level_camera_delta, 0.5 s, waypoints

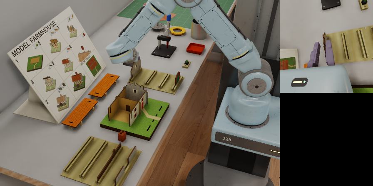R -15 742 1285, 32 57 76, 92 0 -38, 17. Base. Camera 838, 0 58 81, 100 0 0

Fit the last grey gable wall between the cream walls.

R500529512500500500500 B500500500
